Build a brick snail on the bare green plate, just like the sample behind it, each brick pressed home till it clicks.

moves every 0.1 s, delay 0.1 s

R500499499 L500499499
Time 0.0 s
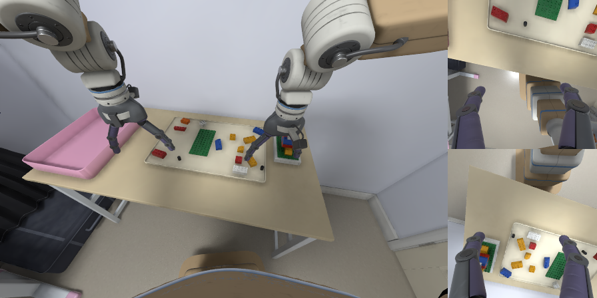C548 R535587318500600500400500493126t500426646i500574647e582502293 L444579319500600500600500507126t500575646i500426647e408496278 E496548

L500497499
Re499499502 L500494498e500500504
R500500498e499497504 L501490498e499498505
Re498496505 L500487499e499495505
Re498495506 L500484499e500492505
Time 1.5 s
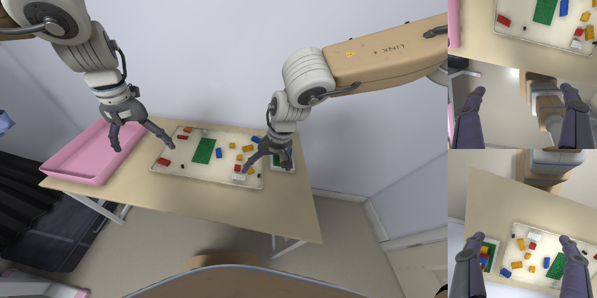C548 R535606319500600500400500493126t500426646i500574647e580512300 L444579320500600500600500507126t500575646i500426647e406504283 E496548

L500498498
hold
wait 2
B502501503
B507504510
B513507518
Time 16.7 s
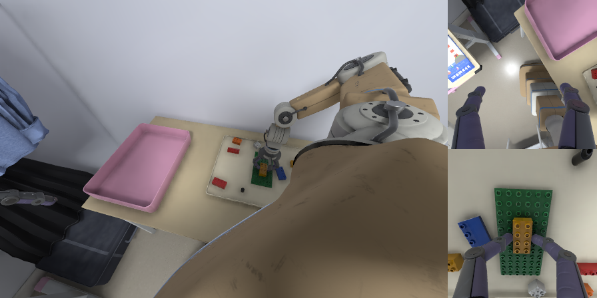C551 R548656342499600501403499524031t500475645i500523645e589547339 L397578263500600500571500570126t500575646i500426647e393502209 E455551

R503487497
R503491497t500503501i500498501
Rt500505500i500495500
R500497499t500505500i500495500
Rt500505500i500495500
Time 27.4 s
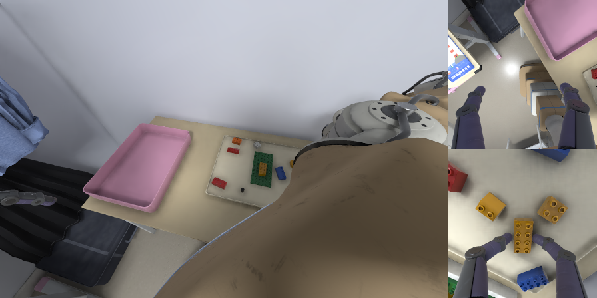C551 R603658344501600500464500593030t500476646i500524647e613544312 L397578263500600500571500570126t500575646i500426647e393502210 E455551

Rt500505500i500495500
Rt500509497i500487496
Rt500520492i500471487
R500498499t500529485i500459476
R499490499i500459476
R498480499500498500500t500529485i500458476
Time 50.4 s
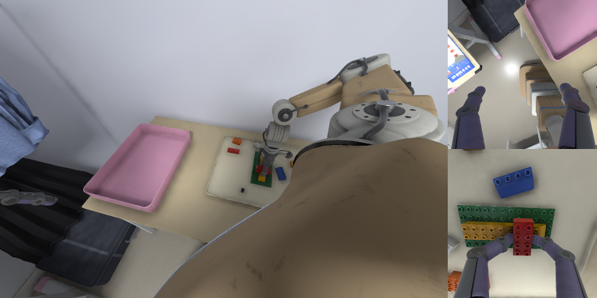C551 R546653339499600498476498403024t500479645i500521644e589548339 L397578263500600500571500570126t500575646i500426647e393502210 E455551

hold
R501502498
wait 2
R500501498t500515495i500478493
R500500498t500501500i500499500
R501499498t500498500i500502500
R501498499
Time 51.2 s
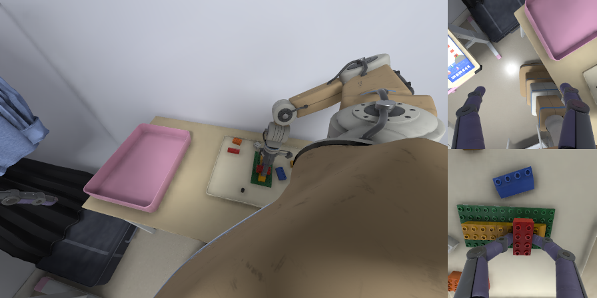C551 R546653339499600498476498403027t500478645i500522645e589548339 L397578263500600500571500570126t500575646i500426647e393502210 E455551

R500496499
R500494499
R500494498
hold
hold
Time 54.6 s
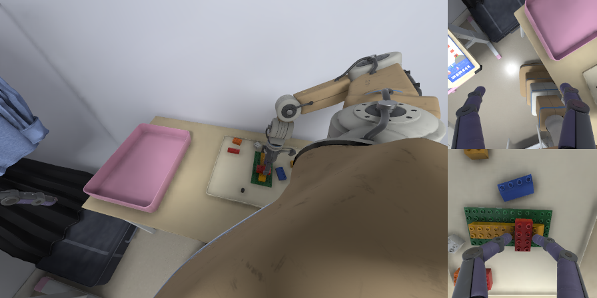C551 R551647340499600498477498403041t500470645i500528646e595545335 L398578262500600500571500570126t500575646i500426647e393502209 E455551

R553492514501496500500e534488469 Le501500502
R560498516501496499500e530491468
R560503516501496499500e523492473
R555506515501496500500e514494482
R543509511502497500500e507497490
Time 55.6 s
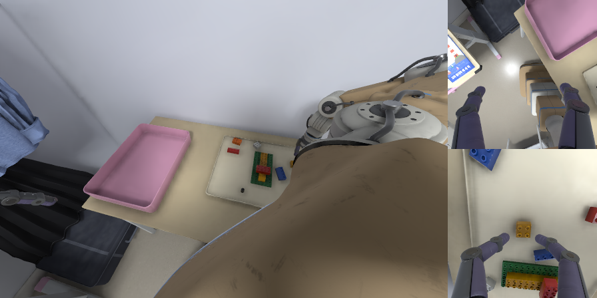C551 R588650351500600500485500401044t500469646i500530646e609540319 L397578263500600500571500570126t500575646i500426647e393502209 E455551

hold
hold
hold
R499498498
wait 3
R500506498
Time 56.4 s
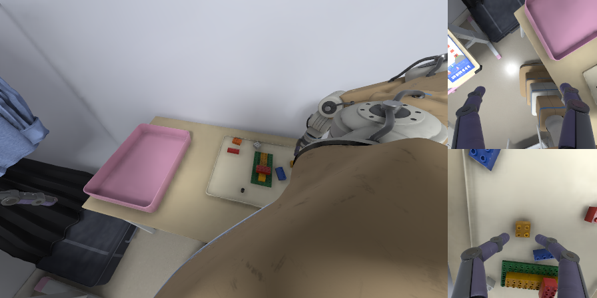C551 R588650350500600500485500401044t500469646i500530646e609540319 L397578263500600500571500570126t500575646i500426647e393502209 E455551

R500513498
R500515499
R500513499t500504500i500495500
R500509498
R500504498t500504500
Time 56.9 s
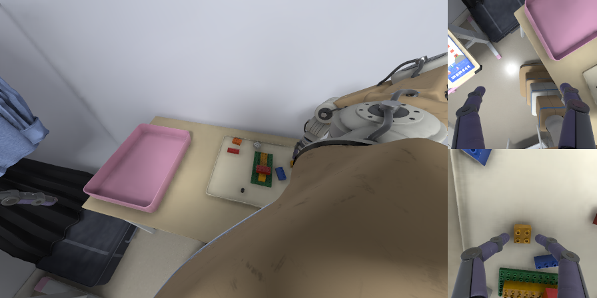C551 R588657350500600500485500401040t500471646i500528646e606542324 L397578263500600500571500570126t500575646i500426647e393502209 E455551

Rt500504500i500495500
R500499499t500504500i500495500
Rt500504500
Rt500504500i500495500
Rt500505499i500492498
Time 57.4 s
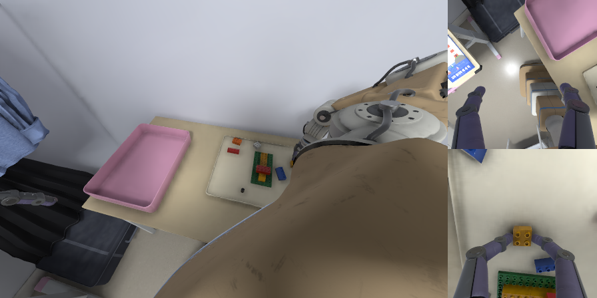C551 R588658350500600500485500401028t500477646i500522647e605542324 L397578263500600500571500570126t500575646i500426647e393502209 E455551

Rt500516494i500476490
R499497499t500526488i500462480
R493490501500501500500t500528486i500460477
R484482503t500529486i500459477
R466478509500502500500t500528487
R450477514500504500500
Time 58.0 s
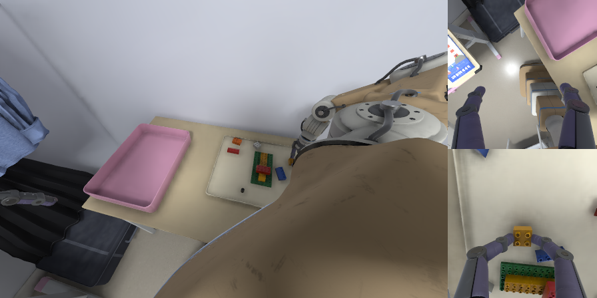C551 R580652353500600500483500401024t500479645i500520646e605542325 L397578263500600500571500570126t500575646i500426647e392502210 E455551

R440480518500504500500
R440485518499504500500
R449492515500504500500
R464500510500503500500
R482505504
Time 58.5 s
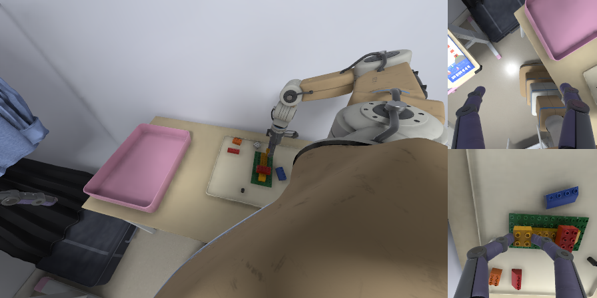C551 R553647361500600500476500403024t500479645i500520646e590545338 L397578262500600500571500570126t500575646i500426647e393502209 E455551

R495506500
hold
hold
R500499499
hold
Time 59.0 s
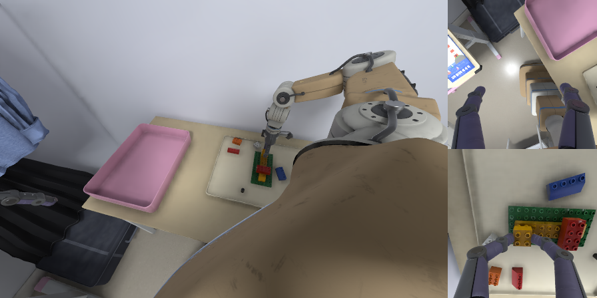C551 R552649362500600500476500403024t500479645i500520646e588546339 L397578262500600500571500570126t500575646i500426647e393502209 E455551

hold
R500501499
R501503499
R501504498
R501504498
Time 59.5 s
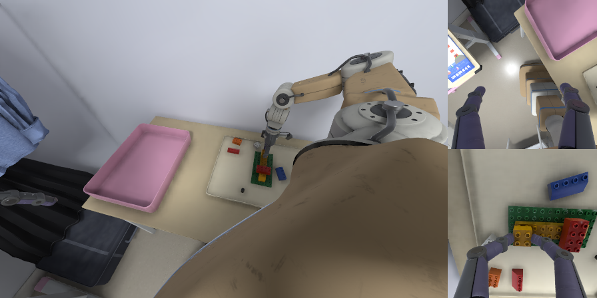C551 R552651362500600500476500403024t500479645i500520646e588547340 L397578262500600500571500570126t500575646i500426647e393502209 E455551

R500504499
R501507499
R501510499
R501512499
R501513499
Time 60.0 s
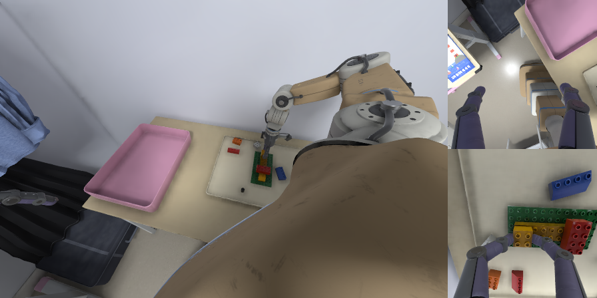C551 R552652363500600501476500403024t500480644i500520645e587548341 L397578263500600500571500570126t500575646i500426647e393503211 E455551

hold
R501511499
hold
R501509499
R501504499
R501499499
R501498499
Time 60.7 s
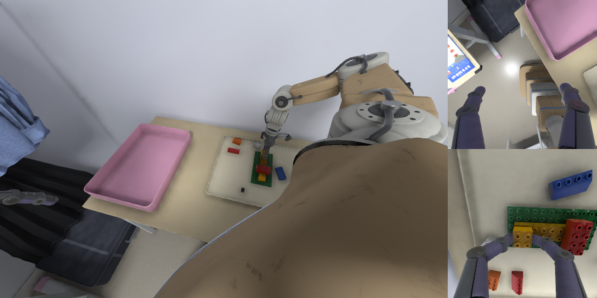C551 R552652363500600500476500403024t500479645i500520645e587547341 L397578263500600500571500570126t500575646i500426647e393503210 E455551

hold
hold
hold
R502499498
R503500498
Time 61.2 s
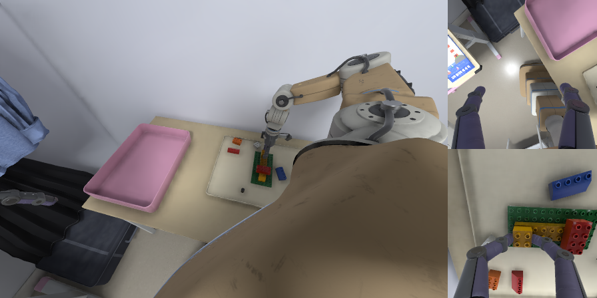C551 R552652362500600500476500403024t500479645i500520645e588547340 L397578263500600500571500570126t500575646i500426647e393502209 E455551

hold
R501500498
R501501498
R501502499
hold
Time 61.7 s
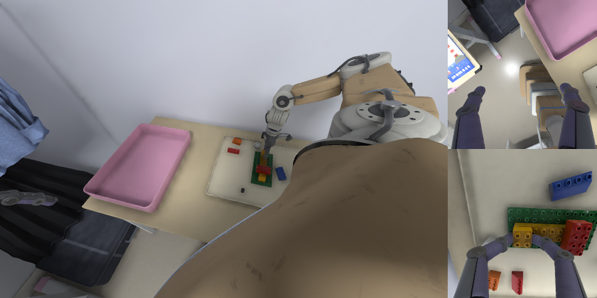C551 R552652362500600500476500403024t500479645i500520645e588547340 L398578263500600500571500570126t500575646i500426647e393502209 E455551

hold
R501500498t500522491i500468486
R501499498t500508498i500488497
Rt500499500i500501500
R501498498t500497500i500503500
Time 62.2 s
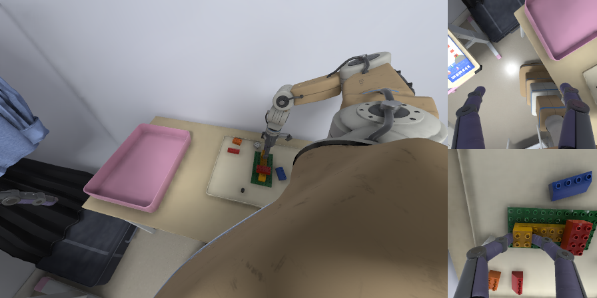C551 R552652362500600500476500403027t500478645i500521646e588547340 L398578263500600500571500570126t500575646i500426647e393502210 E455551

R501497498
R500496499
R500496499
hold
hold
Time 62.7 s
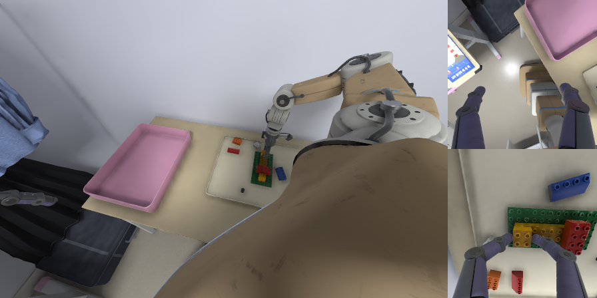C551 R552651362500600500476500403030t500476646i500523646e588547340 L397578262500600500571500570126t500575646i500426647e393502209 E455551

Rt500503501i500498501
hold
Rt500504501i500497501
Rt500504499i500494499
Rt500516494i500478491
Rt500526487i500464481
Rt500529485i500460477
R500499499t500529486i500459478
Ri500459477
R500499498
R500500498
R500502499
R500505499
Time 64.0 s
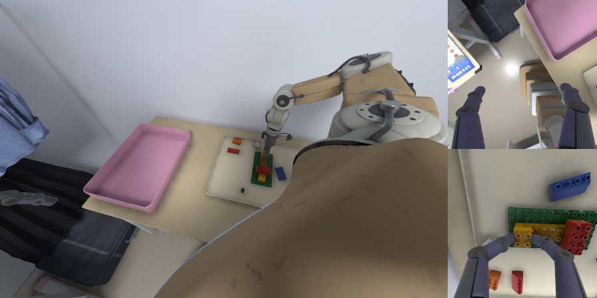C551 R552652362500600500476500403024t500480645i500521646e588547340 L397578262500600500571500570126t500575646i500426647e393502209 E455551

R500509498
R501510498
R500509498i500460479
hold
hold
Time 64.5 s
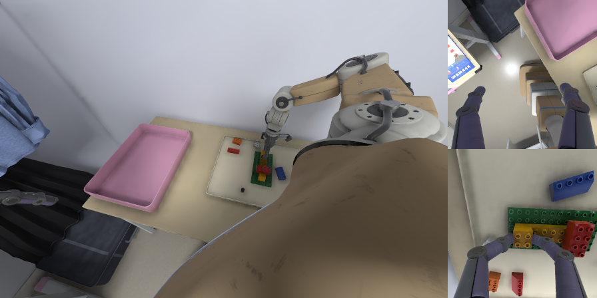C551 R552653363500600501476501403024t500480645i500521645e587548341 L397578263500600500571500570126t500575646i500426647e393503211 E455551

R500503499t500522491i500469486
R500498498t500508498i500488497
R500498498t500499500i500501500
R501497498
R503490498500499500500t500497500i500501500
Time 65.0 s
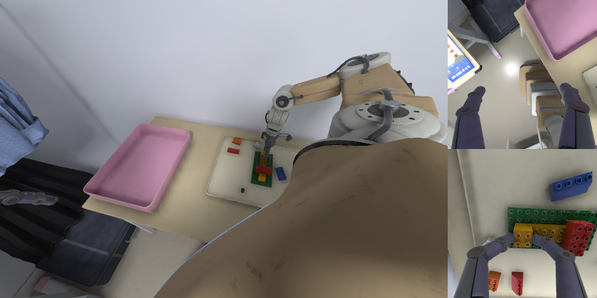C551 R552652362500600500476500403029t500478645i500523646e588547340 L397578263500600499571500570126t500575646i500426647e393502209 E455551

R509484498501496500500t500496500i500503500
R525483498501489500500t500481500i500518500
R543486498500481500500t500479501i500520501
R556491498499476500500t500484501
R563495498500473500500t500494500e528495472 Le501501503
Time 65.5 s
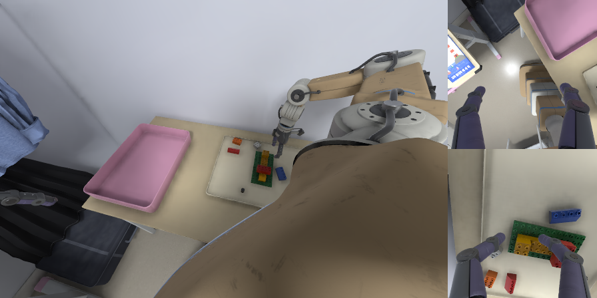C551 R569646361500600500502500400067t500457646i500541647e599543331 L397578262500600500571500570126t500575646i500426647e393502209 E455551

R566497497500471500500
R566499496500471500500
R566501497501471499500
R565503498501471499500
R564504498500471499500
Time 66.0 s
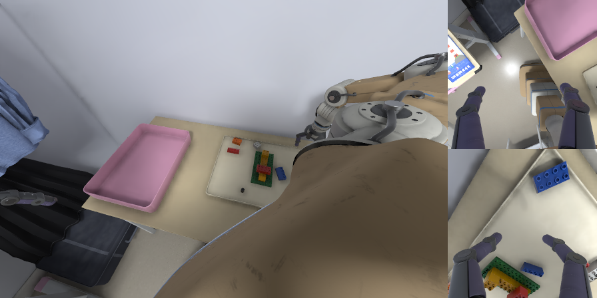C551 R605647361499600500553500415071t500456646i500543647e609539320 L397578263500600500571500570126t500575646i500426647e392502209 E455551

R558505498500474499500
R545507498501480500500
R530507498501486500500
R516504498501493499500
hold
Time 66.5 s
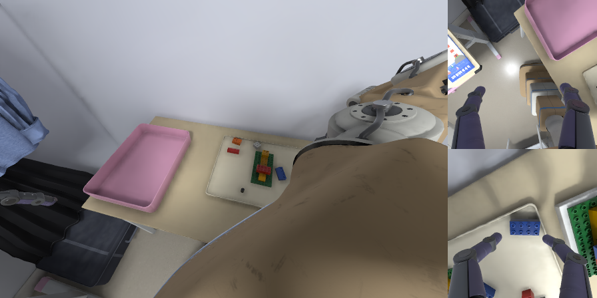C551 R626651360499600500577500436071t500456646i500543647e606541322 L397578262500600500571500570126t500575646i500426647e392502209 E455551

hold
R499498499500500500500
hold
hold
R500505499
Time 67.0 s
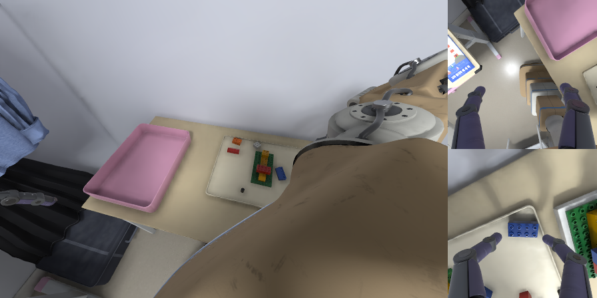C551 R626651360500600500577500436071t500456646i500543647e606541323 L397578262500600500571500570126t500575646i500426647e392502209 E455551

R499512500
R499514501
R499512500
R497507501
R494502503
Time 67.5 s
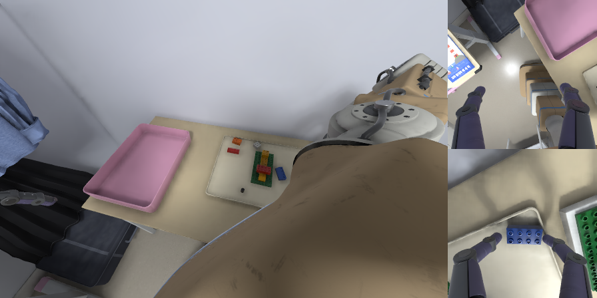C551 R626658361500600500577500436071t500456646i500544646e602545327 L397578262500600500571500570126t500575646i500426647e392502209 E455551

R493500503
R494501503t500505500i500495500
R495501502i500494500
R496501501t500505500i500494501
Rt500505500
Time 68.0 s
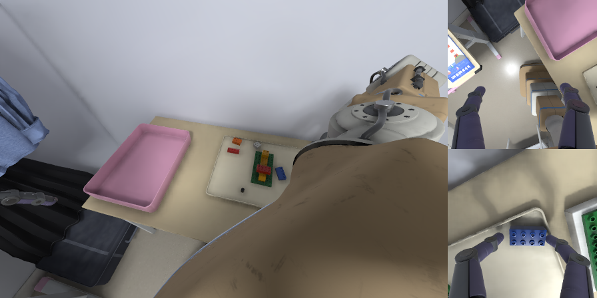C551 R624658362501600499577498436071t500460646i500549646e601546329 L397578263500600500571500570126t500575646i500426647e393502210 E455551

Rt500505500
Rt500505500
Rt500505500i500498501
Rt500505500
Rt500505500i500498501
Rt500505500i500498501
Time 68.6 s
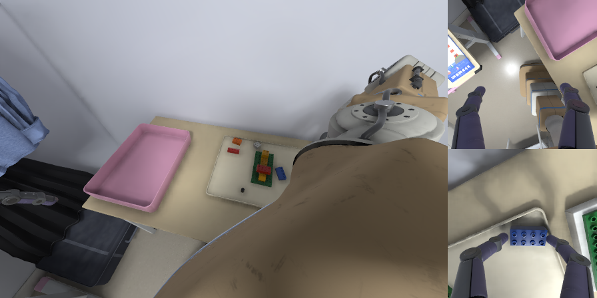C551 R624658363501600499577498436064t500469646i500550646e601546329 L397578263500600500571500570126t500575646i500426647e393502210 E455551

Rt500505500
Rt500505500
R499500499t500504499i500490501
R501499497t500515495i500470498
R504498495t500525489i500454491
R505497494t500529487i500450488
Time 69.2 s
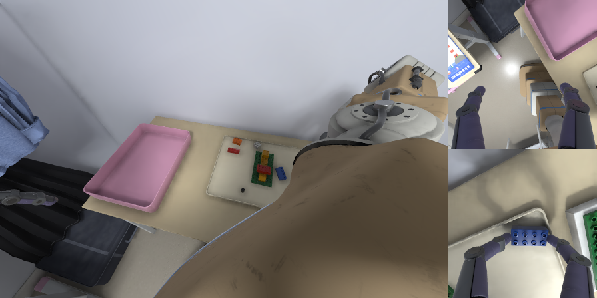C551 R625658362501600499577498436058t500474646i500548646e601546329 L397578263500600500571500570126t500575646i500426647e393502210 E455551

R506497494t500531486i500451487
R505498494
hold
R501498495
R498498495
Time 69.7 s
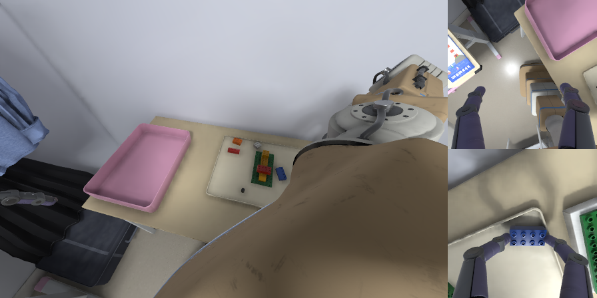C551 R626658361500600500577500437056t500473646i500546646e603545327 L397578262500600500571500570126t500575646i500426647e393502209 E455551

R493498495
R489498496t500527490i500459491
R491498497t500511497i500482499e499496502
R495499498t500499500i500501500
R498500499t500497500i500502500
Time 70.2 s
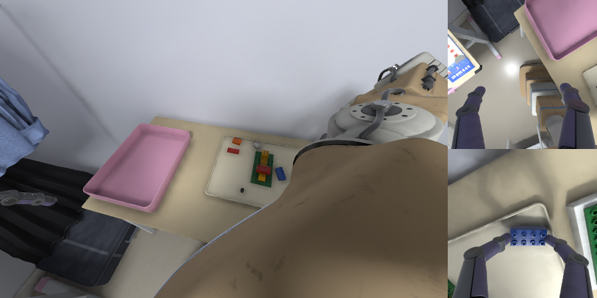C551 R622658360500600500577500436057t500473646i500547646e602544327 L397578263500600500571500570126t500575646i500426647e392503210 E455551

R499500499t500495500i500503500
Rt500483500i500504500
hold
Rt500489500i500499500
Rt500497500i500494500
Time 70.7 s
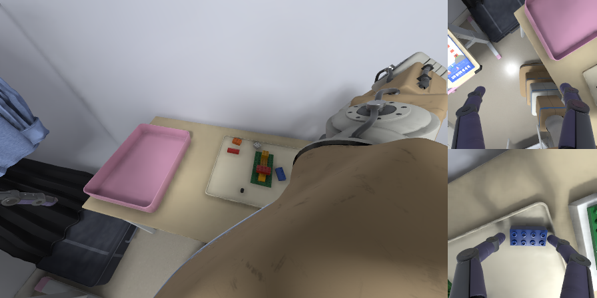C551 R622658360500600500577500436079t500457646i500553646e602544327 L397578262500600500571500570126t500575646i500426647e392503209 E455551

R500498499i500491500
hold
R500498499
hold
hold
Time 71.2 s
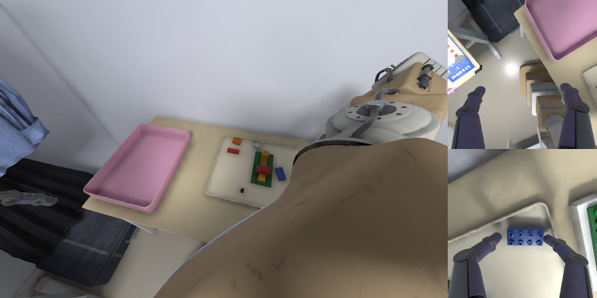C551 R622658360500600500577500436072t500456646i500544646e602544327 L397578262500600500571500570126t500575646i500426647e392503209 E455551

R501498498500499500500
R502499497500498500500t500504500i500495500
R502500497
R502499498t500504500i500495500
Rt500505500i500495500
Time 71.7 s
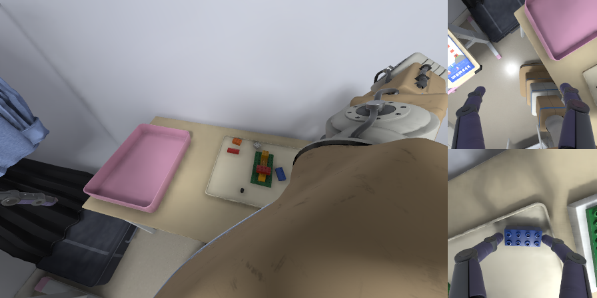C551 R623659360500600500578500438064t500459646i500540646e602544327 L397578262500600500571500570126t500575646i500426647e392503209 E455551

R500498498t500505500i500495500
Rt500501500i500499500
Rt500511498i500483497
Rt500523495i500466491
Rt500532490i500455483
R499497499
R493492498500499500500t500533489i500455482
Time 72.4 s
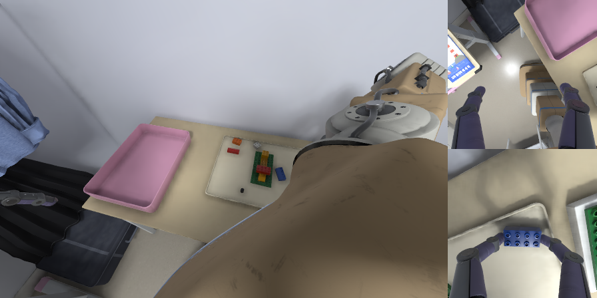C551 R623659359500600500578500438056t500463646i500536646e602544327 L397578262500600500571500570126t500575646i500426647e392503209 E455551

R485486496500498500500t500532490
R470483492500495500500
R455483490500492500500
R445484489500491500500
R439485489500490500500
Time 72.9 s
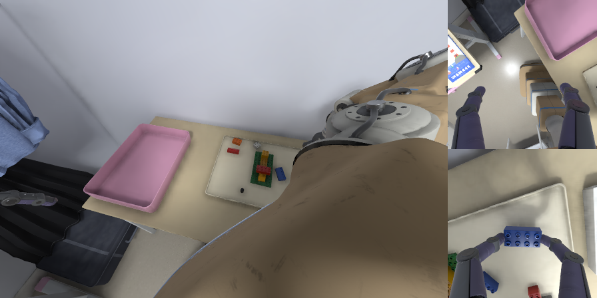C551 R604651356500600500584500446056t500463645i500537646e607537321 L397578263500600500571500570126t500575646i500426647e392503210 E455551

R438487488499490500500
R438488487499490501500
R436489487499489501500
R437490487500489501500
R439492488500490501500
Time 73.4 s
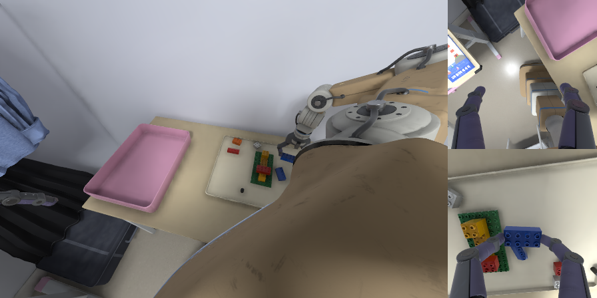C551 R570645350500600500593500464056t500463645i500537646e603539326 L397578263500600500571500570126t500575646i500426647e393503210 E455551

R441494488499491500500
R453497490499492500500
R467501493500494500500
R482505495
R495506497
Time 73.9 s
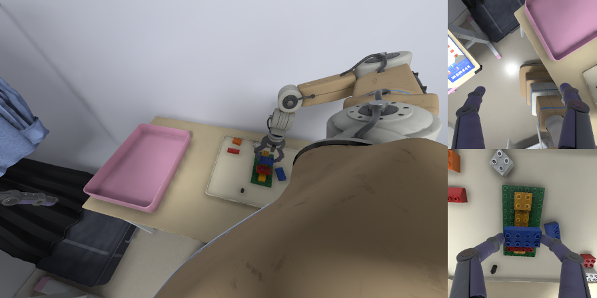C551 R549645347501600500597499476056t500463645i500537646e592546337 L397578262500600500571500570126t500575646i500426647e393503209 E455551

R500504499
R501501499500500501500
hold
hold
R502498499500501499500
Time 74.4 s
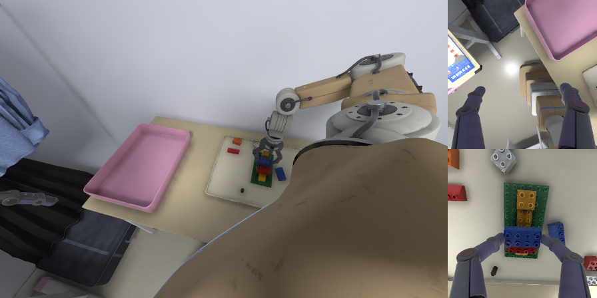C551 R548647347500600500597500476056t500463645i500537646e592547337 L397578262500600500571500570126t500575646i500426647e393503209 E455551

R503499499500503499500
R502502499
R501505498
R500506498
R499507498
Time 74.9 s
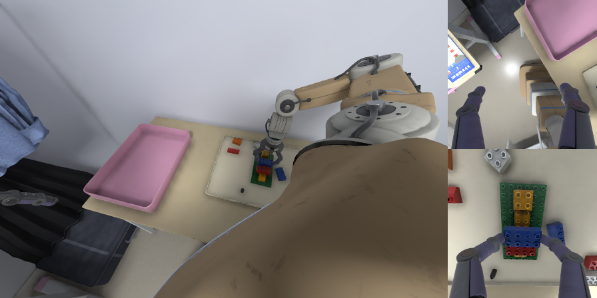C551 R549649346501600500597499474056t500463645i500537646e591547337 L397578263500600500571500570126t500575646i500426647e393503209 E455551

R500506497
R500504498
R500502498
R500501498
R500504499
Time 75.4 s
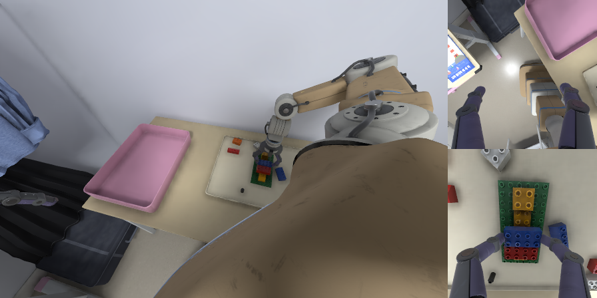C551 R549652346500600500597500474056t500464645i500537646e591548338 L397578263500600500571500570126t500575646i500426647e393503210 E455551

R500507499
R500510498
R501513498
hold
hold
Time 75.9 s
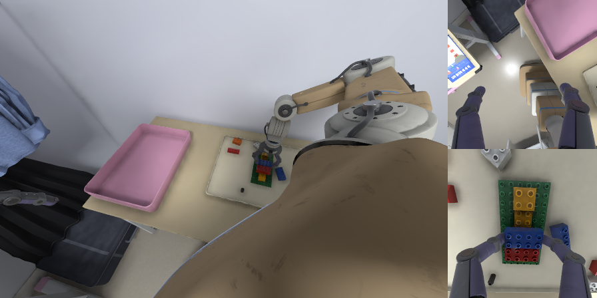C551 R549653347500600500596500474056t500465645i500538645e590549339 L397579263500600500571500570126t500575646i500426647e393503211 E455551

hold
R501504498
R501498498
R501498498
hold
R501499498
